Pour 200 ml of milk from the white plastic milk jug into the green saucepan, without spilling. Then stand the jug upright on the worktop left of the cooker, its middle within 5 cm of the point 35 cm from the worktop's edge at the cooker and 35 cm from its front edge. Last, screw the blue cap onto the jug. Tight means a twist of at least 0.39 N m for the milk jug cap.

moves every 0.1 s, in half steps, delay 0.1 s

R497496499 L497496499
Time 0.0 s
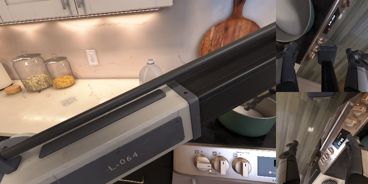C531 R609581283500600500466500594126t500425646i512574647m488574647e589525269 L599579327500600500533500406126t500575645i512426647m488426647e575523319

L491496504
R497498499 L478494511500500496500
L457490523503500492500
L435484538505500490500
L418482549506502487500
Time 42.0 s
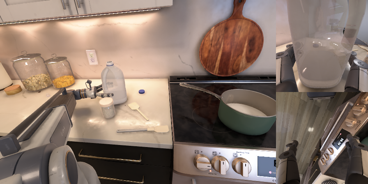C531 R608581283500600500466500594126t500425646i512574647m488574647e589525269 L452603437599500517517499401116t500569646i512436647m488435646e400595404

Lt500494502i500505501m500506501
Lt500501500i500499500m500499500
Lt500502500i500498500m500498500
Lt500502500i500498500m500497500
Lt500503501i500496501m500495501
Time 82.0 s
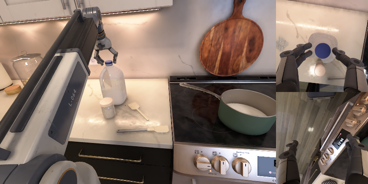C531 R608581283500600500466500594126t500425646i512574647m488574647e589525269 L456558438501593536600500496054t500536646i512465647m488466646e453510392

L501498497500462500500
L501498497500462500500
L501498497503462501500
L501498497501464502500
L501496497500464500500
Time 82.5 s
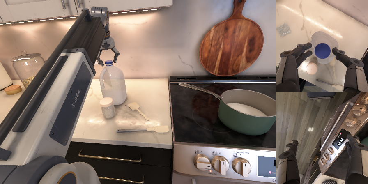C531 R609581283500600500466500594126t500425646i512574647m488574647e589525269 L456558438488593535595501531054t500536646i512465647m488466646e460510393

L502496499500462500500
L502498499500462500500
L501498497500464500500
L499498498500470500500
L499496498500476500500
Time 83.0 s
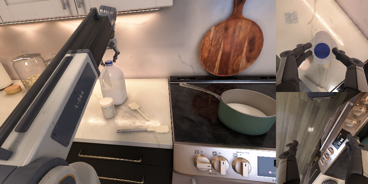C531 R609581283500600500466500594126t500425646i512574647m488574647e589525269 L456558438477593529579501561054t500536646i512465647m488466646e467510397

L499496498501486502500
hold
L501498497500500500500
hold
hold
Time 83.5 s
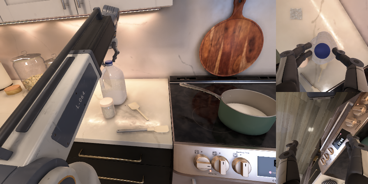C531 R609581283500600500466500594126t500425646i512574647m488574647e589525269 L456558438473593526571501570054t500536646i512465647m488466646e469510399

hold
L498496494502500499500t500495500i500505500m500504501
L499496492
L500498494502500499500t500495500i500505500m500505500
Lt500494500i500505500m500505500
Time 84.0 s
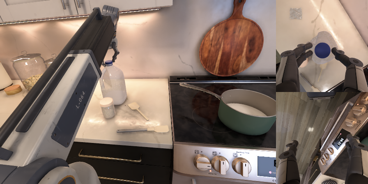C531 R609581283500600500466500594126t500425646i512574647m488574647e589525269 L456558438473593526571501570049t500533646i512468647m488468647e468510398

Lt500494500i500505500m500506500
Lt500499500i500505500m500505500
Li500505500m500505500
Li500502500m500501500
Lt500486496i500509497m500509497
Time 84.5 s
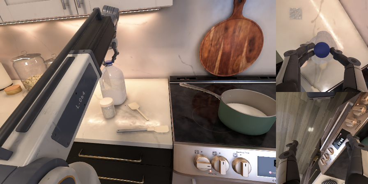C531 R609581283500600500466500594126t500425646i512574647m488574647e589525269 L456558438473593527571500570039t500530646i512474647m488474647e468510398

L499496498t500473490i500518494m500518494
L499496498499502498500t500465484i500525490m500525490
L497500497500514500500t500467486
L496506495502528499500i500525491m500525491
L496512495502534499500
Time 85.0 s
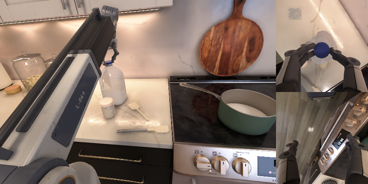C531 R609581283500600500466500594126t500425646i512574647m488574647e589525269 L456559438475593527574500567033t500526645i512476646m488476646e468510397

L497516497500536500500i500525491
L495518498498536501500
L495520498497536499500
L496522500497534499500
L496522500498534501500
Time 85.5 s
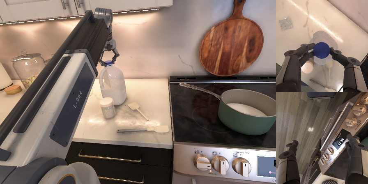C531 R609581283500600500466500594126t500425646i512574647m488574647e589525269 L456559437485592535592499540032t500526644i512476646m488477646e462511393

L496522500498536501500
L496524500498536501500
L494524502498536501500
L494524502496536501500
L494526502496536500500
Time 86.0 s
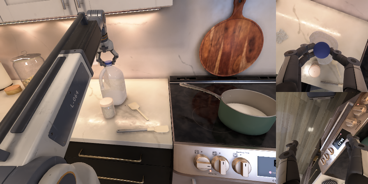C531 R609581283500600500466500594126t500425646i512574647m488574647e589525269 L456560437497592539600500509032t500525644i512475646m488478645e456512390

L495526504497536499500
L495526504498536501500
L495526504498536501500
L496526506498528501500
L498526505497518499500
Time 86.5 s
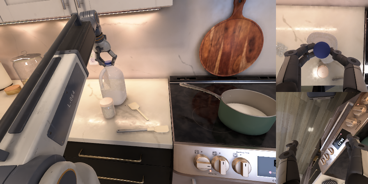C531 R609581283500600500466500594126t500425646i512574647m488574647e589525269 L456560437509592538597500477032t500526644i512475646m488479645e450513391

L500524504497514499500
L500524504497514497500
L500526504497512497500t500468485i500523492m500520494
L500526504499514496500
L500526504498522494500
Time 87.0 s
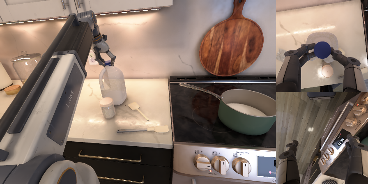C531 R608581283500600500466500594126t500425646i512574647m488574647e589525269 L455561437512592536593502464031t500526645i512477645m488480643e448513392

L500526506496530495500
L500526506496522495500
hold
hold
L501498504497502497500t500475491i500518495m500515497
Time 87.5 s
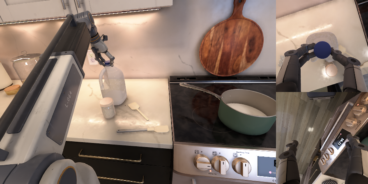C531 R608581282500600500466500594126t500425646i512574647m488574647e589525269 L455561437517592534587502450031t500526645i512476645m488480643e445513393

L501494504t500491498i500506499m500505500
L501492504t500501500i500500499m500500499
L499490498t500502500i500499500m500499499
L499488498499492496500t500503499i500498499m500497499
L501488497499480496500t500503500i500497500m500496500
